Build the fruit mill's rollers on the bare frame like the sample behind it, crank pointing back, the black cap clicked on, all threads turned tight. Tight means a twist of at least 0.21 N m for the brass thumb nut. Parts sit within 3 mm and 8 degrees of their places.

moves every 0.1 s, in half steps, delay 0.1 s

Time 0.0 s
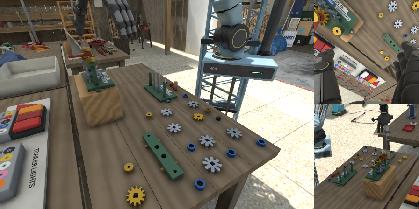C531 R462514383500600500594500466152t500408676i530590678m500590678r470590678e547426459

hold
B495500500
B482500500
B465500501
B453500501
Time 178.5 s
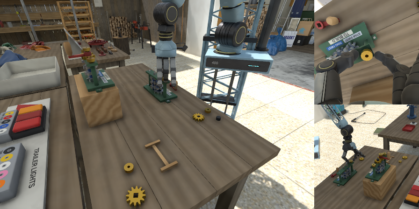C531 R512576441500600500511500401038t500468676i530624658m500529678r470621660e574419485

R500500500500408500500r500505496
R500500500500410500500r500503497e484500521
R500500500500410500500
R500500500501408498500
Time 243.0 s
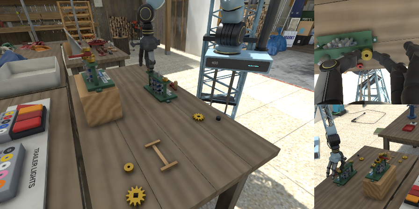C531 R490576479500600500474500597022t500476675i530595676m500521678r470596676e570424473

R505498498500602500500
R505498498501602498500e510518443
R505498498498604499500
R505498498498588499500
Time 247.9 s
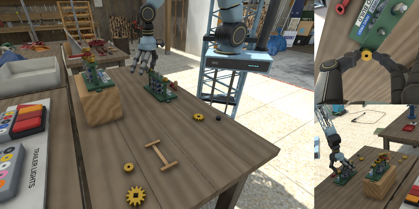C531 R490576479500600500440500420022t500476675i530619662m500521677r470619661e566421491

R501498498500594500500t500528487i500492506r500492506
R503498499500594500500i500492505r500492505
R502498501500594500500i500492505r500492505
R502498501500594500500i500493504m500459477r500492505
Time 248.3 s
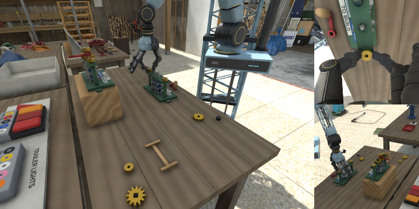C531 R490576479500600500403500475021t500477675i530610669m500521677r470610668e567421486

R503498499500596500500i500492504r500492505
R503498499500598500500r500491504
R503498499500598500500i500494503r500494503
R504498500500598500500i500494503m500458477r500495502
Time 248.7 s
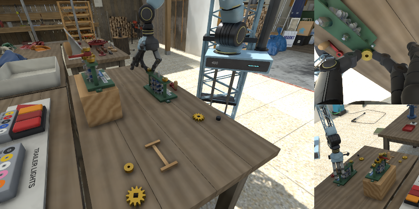C531 R490576479500600500409500542021t500477675i530600674m500521677r470600674e568422481

R504498500500598500500
R504498500500598500500
R504498500500600500500
R504498500500602500500
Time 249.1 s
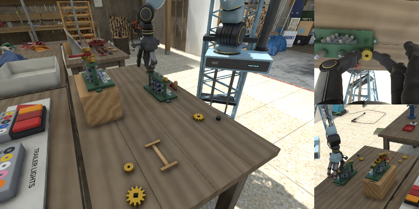C531 R490576479500600500458500591022t500477675i530595676m500522677r470595676e570423474

R504498500498604499500
R507498499498604499500
R509498500499606497500
R512498497499606497500
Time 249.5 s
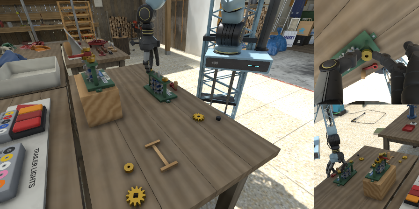C531 R489576480499600500529500596022t500477675i530595676m500522677r470595676e571426466

R508498497500586500500
R504498500500546500500
R503498499500516500500
hold
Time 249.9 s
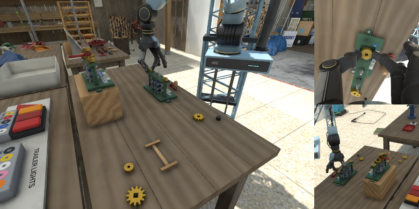C531 R490576479500600500576500565021t500476675i530595676m500521677r470595676e573429457

hold
R502500501500500500500t500516494m500476490
R502500501500496500500t500502500m500497500
R502500501500492500500t500499500m500500501
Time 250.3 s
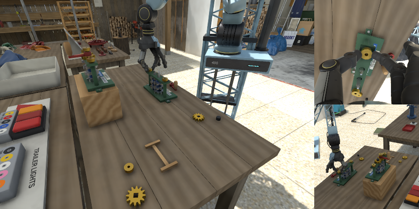C531 R490576479500600500576500565022t500476675i530595676m500521677r470595676e573429457

R502500501498482499500m500501500
R500500500498450499500t500500499
R500500500500416500500t500500499m500501499
R500500500500400500500t500496499m500504499
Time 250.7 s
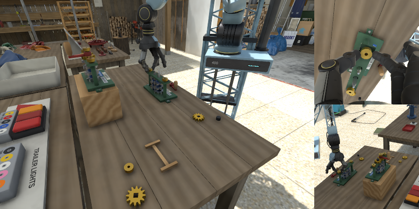C531 R491576479500600500563500578026t500474676i530595676m500523678r470595676e572428460

R500500500500398500500t500495500i500515492m500506500r500514493
R499500502500398500500i500519489m500506500r500520489
R500498500500402500500i500519489m500503501r500522486
R500498500500438500500t500499501i500515489r500515489
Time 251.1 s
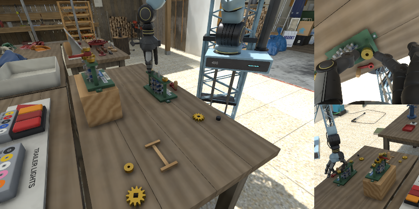C531 R490576479500600500495500600035t500470675i530606670m500528677r470607670e571424470

R500500500500476500500i500511491r500510492
R500500500i500508493m500499500r500506495
hold
Rr500502498
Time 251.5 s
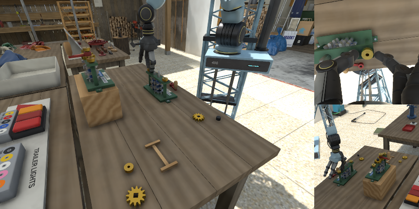C531 R490576479500600500467500594037t500469676i530622659m500530678r470623659e570423473

hold
R500500500500502500500t500504500m500496500
R499500502500504500500t500505500m500495500
R499500502500504500500t500505500m500495500
R501500503500504500500t500505500m500495500
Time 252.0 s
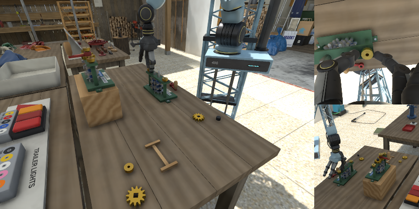C531 R490576479500600500469500595032t500471676i530624657m500526678r470624657e570424473

R502500501500504500500t500505500m500495500
R500500500500506500500t500501500m500495500
R500500500500508500500t500511496i500498502m500484494r500497503
R500500500500514500500t500521491i500493506m500468485r500493506
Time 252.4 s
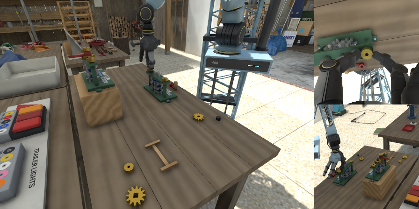C531 R490576480500600500472500596025t500475676i530624657m500523679r470624657e570424473

R501500498500534500500t500530485m500457475r500493506
R501498498500566500500t500529486i500492506m500458476r500492506
R501498498500568500500t500529487i500492506r500492506
R500498500500540500500i500492506m500457476r500492506
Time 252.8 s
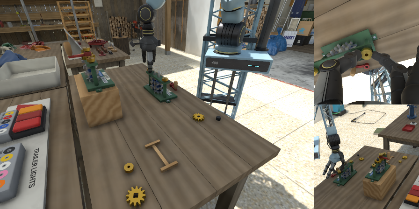C531 R490576479500600500497500600021t500477675i530617663m500521677r470617663e571424470

Ri500492505r500492505
Ri500492505r500492505
Ri500492505r500492505
R498498499500524500500i500492505r500492505
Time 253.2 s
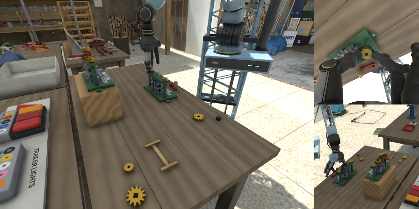C531 R491576479500600500513500599021t500477675i530607670m500521678r470607670e571425468

R498498499500562500500
R497498501499570502500
R492498503499542502500
hold
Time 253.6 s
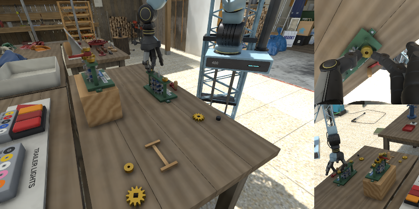C531 R492576479501600500543500590018t500478675i530600675m500519677r470600675e572426464

hold
Rt500523490m500465482
Rt500511498i500504498m500478491r500504497
Rt500486507i500512492m500506505r500512492
Rt500453508i500514491m500547507r500516490
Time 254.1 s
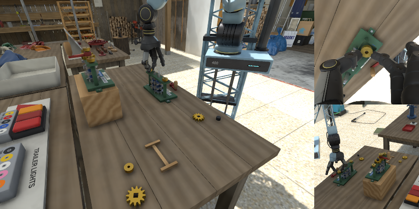C531 R492576479501600500547500588019t500477675i530600675m500519677r470600675e572426463

Rt500440502i500520486m500559504r500518487
R500504500500502500500t500450497i500515488m500553499r500515489
Rt500468493i500510492m500533493r500510492
Rt500482494i500504496m500518495
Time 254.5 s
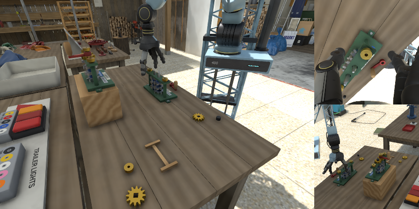C531 R490576479500600500548500588124t500425682i530621660m500573684r470620661e572427463

Rt500489495
R501496498t500497497i500503497m500502498
R503478499t500503498m500495499
R503454497500498500500t500507499m500492499
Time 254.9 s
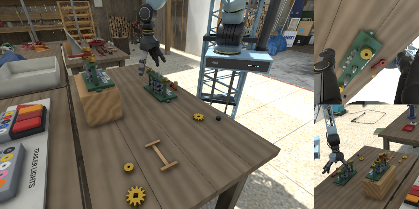C531 R490576479500600500549500587152t500409677i530621660m500589679r470624658e572426463

R515434481500488500500t500509500m500491500
R527430460501478498500t500510500m500490500
R539452443501468498500t500509500m500490500
R545480435500464500500t500508500m500489500
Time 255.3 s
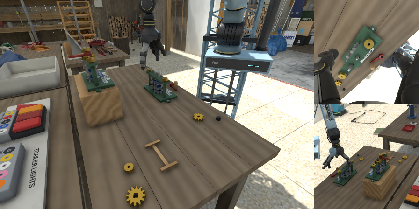C531 R493564475500600500541500591136t500419676i530621660m500578678r470624658e582421469

R549500430500462500500t500506500m500489500
R550506428500462500500t500506500m500489500
R548508427500462500500t500507500m500489500
R547510429501462498500t500508499m500489500
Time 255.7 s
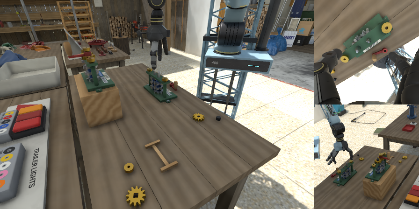C531 R503562461500600500516500599113t500428677i530621660m500564678r470624658e591418474

R548510432499462497500t500508499m500489500
R548508432498462499500t500508499m500489499
R549508430498462499500t500508500m500489494
R549508430500462500500t500509500m500489490
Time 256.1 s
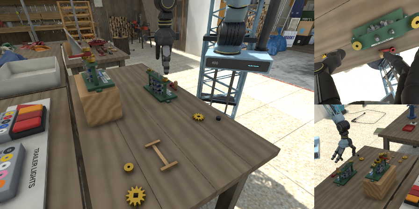C531 R513564447500600501488499599091t500436676i530621660m500551678r470624658e594417474

R547510429500462500500t500510500m500496495
R546508431498462499500t500510500m500497495
R546508431498462499500t500509497
R547508429498462499500t500510492
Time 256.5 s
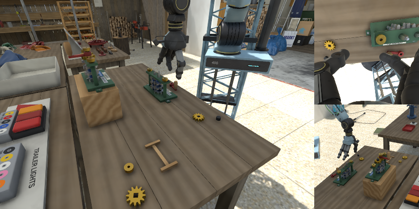C531 R523566432500600501462499592071t500447676i530621660m500541670r470624658e597418473

R550508428498462499500t500507496i500503497m500496498
R549508430498462499500t500509502i500500499m500487497r500498502
R548510432500462500500t500502496i500504497m500501500r500501499
R546514431500462500500t500503497i500504496m500499500r500501499
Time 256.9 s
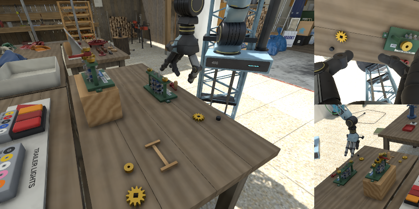C531 R533568418500600500438500578055t500457672i530620661m500535666r470624658e600418469

R547524429498462499500t500506496i500502498m500494499r500498502
R546538431498462499500t500499496i500505496m500505501r500502498
R543562438498466499500i500503497
R535582448498472499500t500496498i500505496
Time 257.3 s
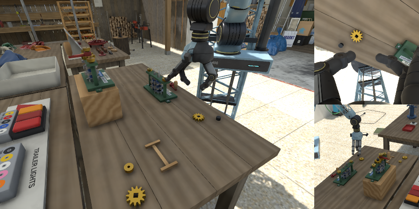C531 R543573403499600501419499558046t500462667i530619662m500532666r470622660e601421461

R522596466498482499500i500505496
R512596483498490499500m500501500
R504576495
R500552500
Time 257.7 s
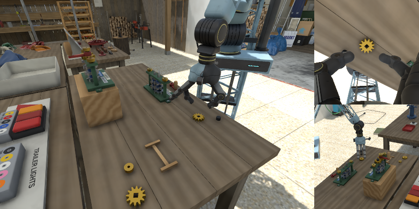C531 R549591395500600501411500545058t500459666i530623658m500540668r470622659e598430445

R499524502
hold
hold
hold
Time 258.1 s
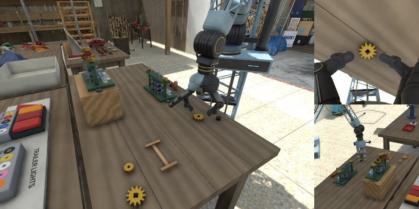C531 R549598395500600500411500545058t500459665i530625657m500540668r470622659e595433441

hold
R497500501
hold
hold
hold
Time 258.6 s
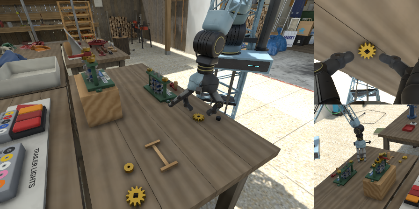C531 R549598396500600500411500545058t500459665i530625657m500540668r470622659e595433441

R502512505
R503524508
R501530507
R500528504
